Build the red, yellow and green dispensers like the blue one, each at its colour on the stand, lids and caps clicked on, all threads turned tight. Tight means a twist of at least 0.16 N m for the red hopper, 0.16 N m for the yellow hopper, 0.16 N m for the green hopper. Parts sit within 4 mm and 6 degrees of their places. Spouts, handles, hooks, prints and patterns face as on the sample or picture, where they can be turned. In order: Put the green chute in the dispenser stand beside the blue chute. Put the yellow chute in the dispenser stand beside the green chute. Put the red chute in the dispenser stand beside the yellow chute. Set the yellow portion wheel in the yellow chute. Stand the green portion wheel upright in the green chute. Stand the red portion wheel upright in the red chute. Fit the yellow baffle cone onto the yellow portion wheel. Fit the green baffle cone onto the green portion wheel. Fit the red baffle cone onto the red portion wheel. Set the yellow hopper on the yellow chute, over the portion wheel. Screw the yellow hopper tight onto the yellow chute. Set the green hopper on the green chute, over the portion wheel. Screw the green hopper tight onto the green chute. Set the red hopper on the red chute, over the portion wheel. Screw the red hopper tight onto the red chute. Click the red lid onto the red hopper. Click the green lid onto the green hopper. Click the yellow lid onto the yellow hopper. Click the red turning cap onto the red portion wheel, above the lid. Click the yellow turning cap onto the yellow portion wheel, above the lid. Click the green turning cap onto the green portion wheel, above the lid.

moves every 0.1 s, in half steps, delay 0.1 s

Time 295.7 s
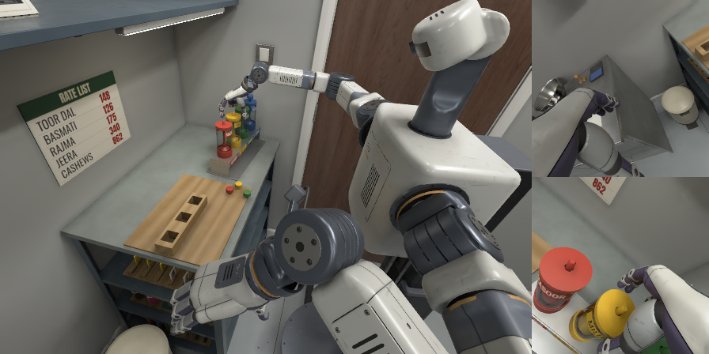C537 R471624521500600500401500515083t515498624i524596626m506596625r490540562l478540556e577580511 L493600298500600500600500493096t515512623i521394624m504394625r487393622l472396602e563573230

R506460491500502500500t500510500i500490500m500490500r500500503l500500503
R516452474500508500500t500512500i500489500m500488500l500500503
R531456450500516500500t500511500i500489500m500488500
R545466428500524500500t500510500i500489500m500489500
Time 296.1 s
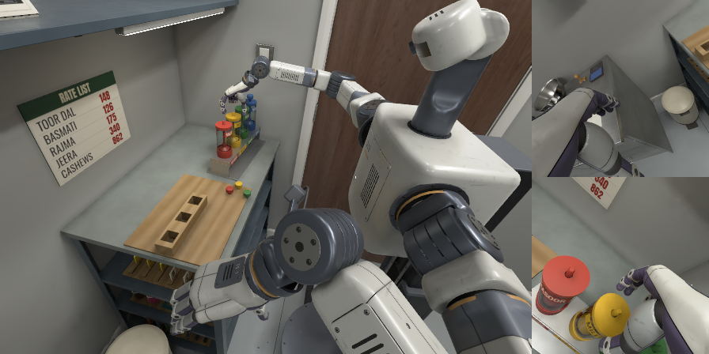C537 R473616518499600500402499519064t515507625i524586626m506586626r490540566l478539559e580578511 L493600298500600500600500493096t515512623i521394624m504394625r487393622l472396602e563573230

R552482413500528500500t500508500i500496500m500495500
R554494405499530498500t500503500i500496500m500495500
R544508405499534498500t500502500i500498500
R530528406499536498500
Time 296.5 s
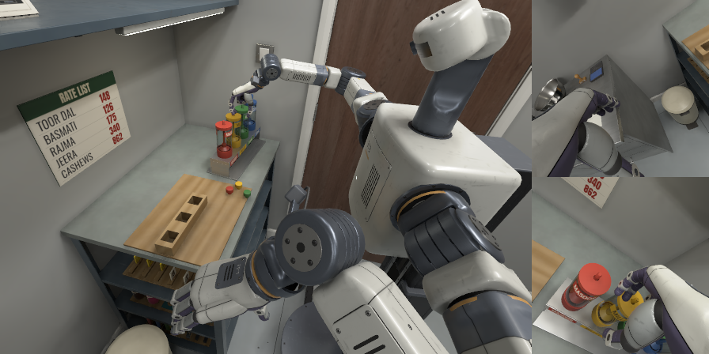C537 R483613500499600500408499539049t515515625i524579626m506578626r490540566l478539559e586575511 L493600298500600500600500493096t515512623i521394624m504394625r487393622l472396602e563573230

R513550413499536498500t500508499i500494499m500495499r500500498l501500499
R494570421499534498500t500502500i500498500m500499500r500500499l501500500
R480582432499532498500i500501500m500501500r499500500
R475588439499530498500i500502500r500500501l500500501e419546488
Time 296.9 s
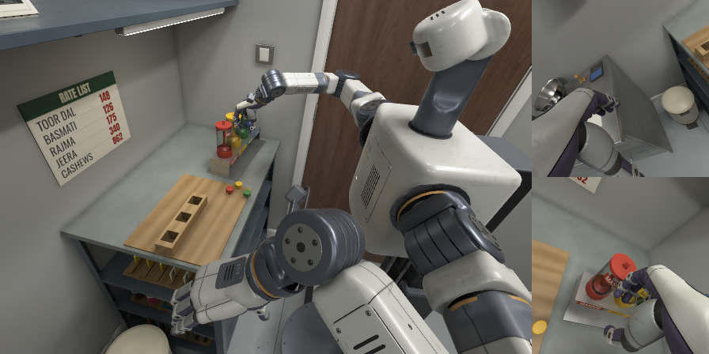C537 R485624482500600500420499560041t515519624i524575625m506575625r490540565l479539559e574582510 L493600298500600500600500493096t515512623i521394624m504394625r487393622l472396602e563573230

R475588442500530500500e415550478
R473586443500530500500
R474588440500530500500
R474590440500530500500
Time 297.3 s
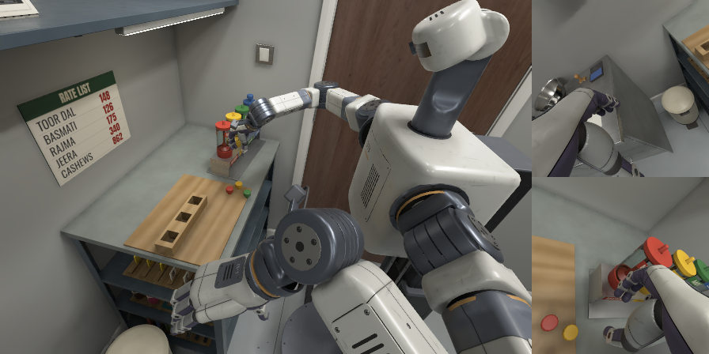C537 R480643470500600500435500576045t515517625i524576625m506577625r490540566l479539560e557594505 L493600298500600500600500493096t515512623i521394624m504394625r487393622l472396602e563573230

R474586445500528500500
R477582448500526500500
R482570459500522500500
R491554477e475528474
